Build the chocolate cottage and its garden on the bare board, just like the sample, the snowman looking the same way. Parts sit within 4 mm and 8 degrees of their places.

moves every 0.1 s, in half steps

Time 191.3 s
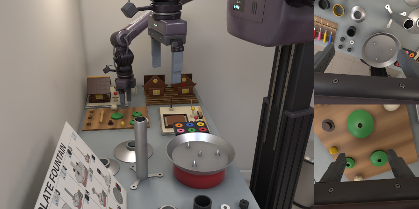C525 R464645561500600499524501597072e518539604 L507559425500600500464500593110e574471394

R429522504
R456522505
R480518504500500502500
R494510501
hold
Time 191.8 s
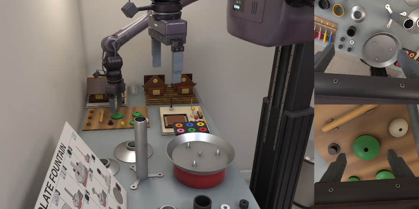C525 R456650562500600500525500597072e512544594 L508559425500600500464500593110e574471393

hold
hold
hold
R502510500
R502522500
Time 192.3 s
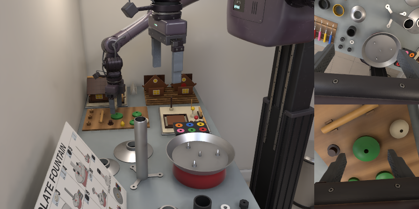C525 R455652562500600500525500597072e512544593 L508559425500600500464500593110e574471394

R504532499
R504536497
R504530499
R502520500500500500478
R502508500
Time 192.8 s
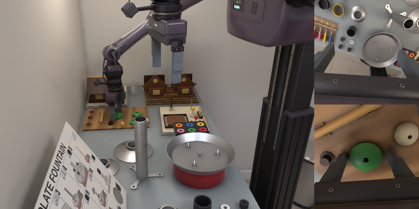C525 R455660562500600500525500597072e512549589 L507559425500600500464500593110e574471394

hold
hold
hold
hold
R502496500
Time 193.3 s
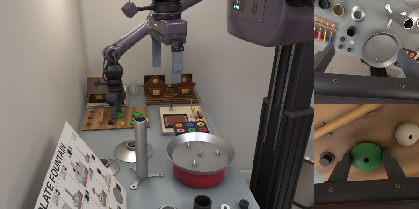C525 R455660562500600500525500597054e512549588 L507559425500600500464500593110e574471394

R504484499500500500495
R510468500
R536454507e514470546
R565446517
R593440524
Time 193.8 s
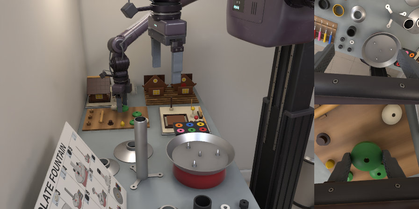C525 R465650564500600500525500597054e516542599 L507559425500600500464500593110e574471394

R612440528500500500500
R621444530
R622448528
R622456528
R618466527
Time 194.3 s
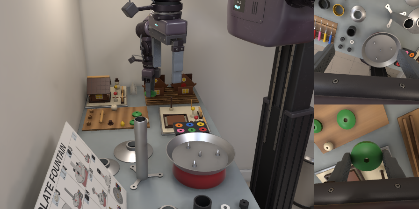C525 R494637573500600500525500597054e532522619 L508559425500600500464500593110e574471394

R601478522
R581492518
R553504511
R528512506
R511510504
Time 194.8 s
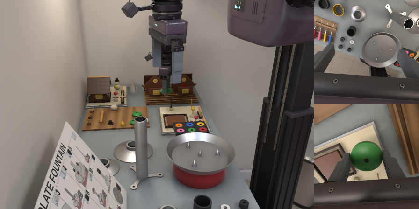C525 R513636577500600500525500597054e537511623 L508559425500600500464500593110e573471394

hold
hold
hold
hold
hold
R502498498
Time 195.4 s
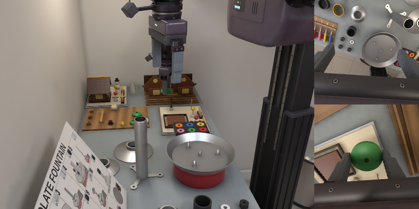C525 R513636577500600500525500597054e537511623 L508559425500600500464500593110e573471394

hold
R502498498
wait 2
R509504496
R517508494
R523512493
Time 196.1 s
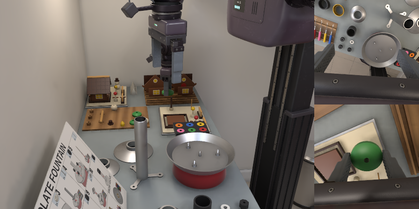C525 R515638577500600500525500597054e537512623 L507559425500600500464500593110e573471394

R525514493
R523514493
R516512497
R508510498
R504508499
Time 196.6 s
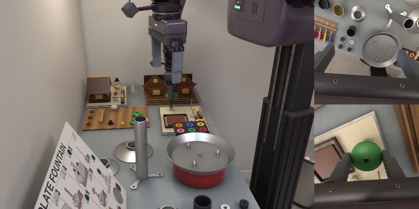C525 R518641576500600500525500597054e537514622 L508559425500600500464500593110e573471394

R502506500
R504506499
hold
hold
hold
R502508500
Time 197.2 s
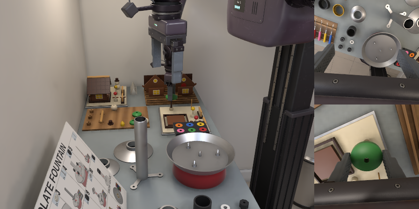C525 R519643576500600500525500597054e536515622 L508559425500600500464500593110e573471394

R502520500
R502530500
R502534500
R502534500
R502532500
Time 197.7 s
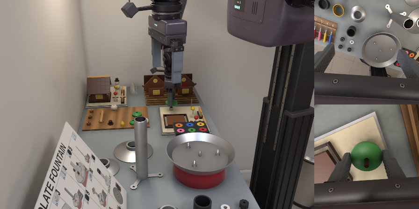C525 R519651576500600500525500597054e535522621 L507559425500600500464500593110e573471394

R502524500500500502500
R502514498
R502506498
hold
hold
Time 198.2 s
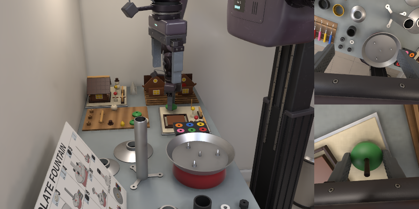C525 R518655576500600500525500597054e535525620 L508559425500600500464500593110e573471394

R502498500500500500513
hold
hold
hold
hold
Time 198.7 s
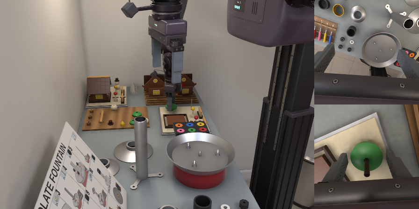C525 R518655576500600500525500597067e535525620 L507559425500600500464500593110e573471394

hold
hold
R502488500
R502476500
R500464498
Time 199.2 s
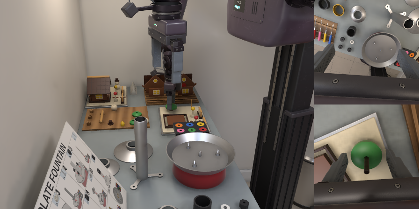C525 R518653576500600500525500597067e535523621 L507559425500600500464500593110e573471394

R493456497500500500493
R467458490500492500500
R439466484500482500500
R412478478500474500500
R395490475500468500500e466546474
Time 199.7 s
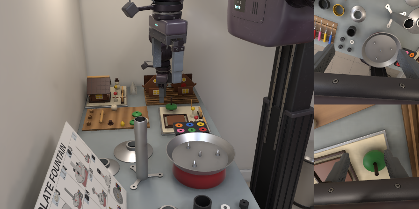C525 R505643573499600500513500599060e533522620 L508559425500600500464500593110e573471394

R392500473500468500500e458552466
R399508474500472500500e455552460
R420518480502480500500
R441524484502488500500
R467522490
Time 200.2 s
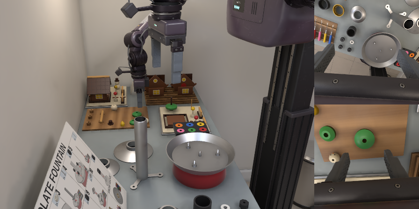C525 R480647566501600500490500600060e523535610 L507559425500600500464500593110e574471394

R487518497
R498512498
hold
hold
R502510500
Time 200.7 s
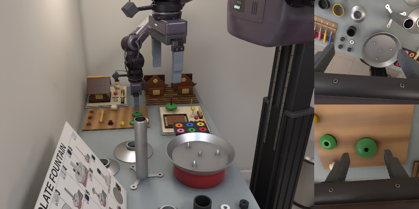C525 R478650566500600500490500599060e522537608 L508559425500600500464500593110e574471394

R502524500
R504532497
R504536499
R502530498
R502520500498500502479
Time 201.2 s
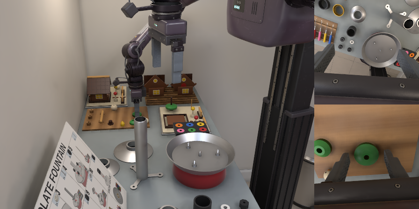C525 R478659566500600500490500599060e521542605 L507559425500600500464500593110e574471394

R502510500
hold
hold
R502496498
hold
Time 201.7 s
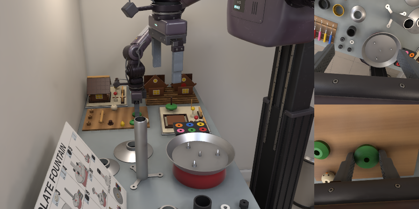C525 R478660566500600499490500599041e521542605 L508559425500600500464500593110e574471394

hold
R502486500
R508470500500500500497
R528450506500500500497
R552436514
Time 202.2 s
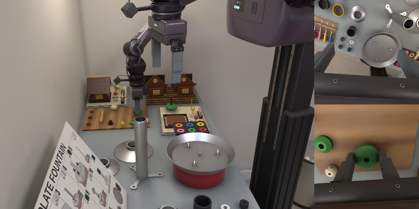C525 R481654566500600499490501599041e523538609 L507559425500600500464500593110e574471394

R575426519
R594426521
R599434522
R597446523
R584466519
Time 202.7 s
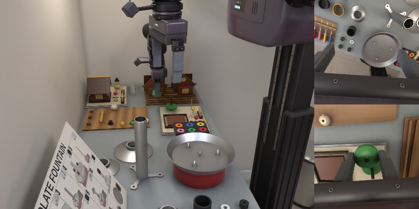C525 R504636573499600500490500600041e534517621 L508559425500600500464500593110e574471394

R566484515
R543502509
R522512506
R509510502
hold
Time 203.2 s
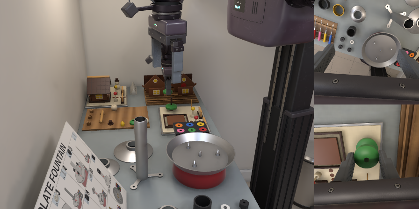C525 R514636575500600499490501600041e537512623 L507559425500600500464500593110e573471394

hold
hold
R508504498
R514510499
R518514500
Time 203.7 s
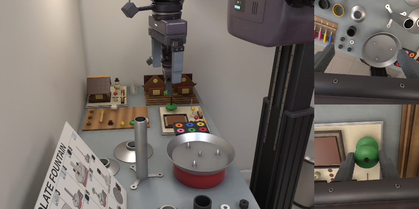C525 R516638575500600499490501600041e537512623 L508559425500600500464500593110e573471394

R521516502
R519516502
R512512500
R508508498
R504506499
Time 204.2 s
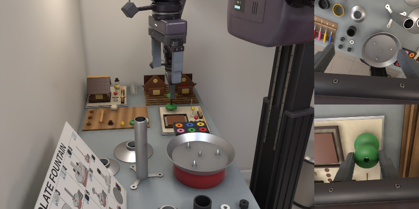C525 R519641576500600499490501600041e537514622 L508559425500600500464500593110e573471394

R502506500
R504506499
R504504499
hold
hold
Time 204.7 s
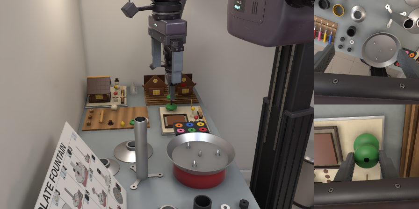C525 R519643576500600499490501600041e536515622 L507559425500600500464500593110e573471394

R502510500
R502520500
R502528500
R502532498
R502526498
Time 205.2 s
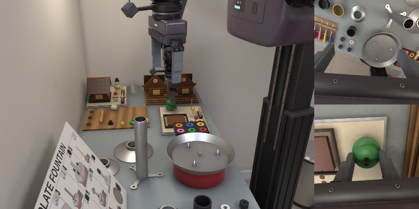C525 R519649576500600499490501600041e535520621 L507559425500600500464500593110e573471394

R502516500
hold
R504500499
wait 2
R502500498500500500514
hold
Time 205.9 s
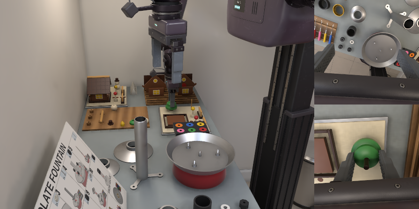C525 R519652576500600499490501600041e535522621 L508559425500600500464500593110e573471394

hold
R502498500
hold
R502498500
R502496500
R502486500
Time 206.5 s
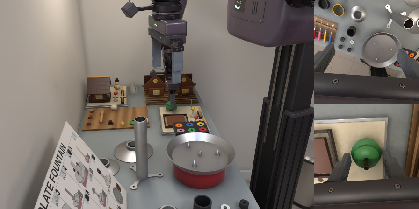C525 R519651576500600499490501600055e535522621 L507559425500600500464500593110e573471394

R502474498
R497454496
R490438492500500500493
R469442478
R442456459
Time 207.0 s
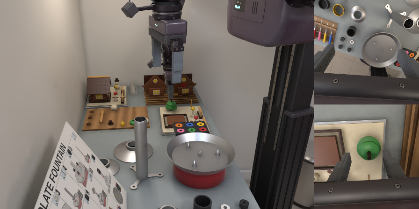C525 R515639573500600499490501600055e536515622 L508559425500600500464500593110e573471394

R421476445
R407496438
R405512434e443580451
R407520436502500500500
R414528440
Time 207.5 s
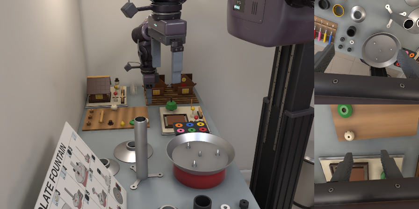C525 R490639557500600500490500600048e524532612 L507559425500600500464500593110e573471394

R428536448
R442536459
R461534471
R478528484
R492520493
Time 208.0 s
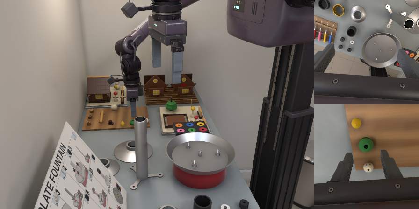C525 R476649546501600500490500599048e516544599 L507559425500600500464500593110e574471394

R500510498
hold
hold
R502510500
R500522500
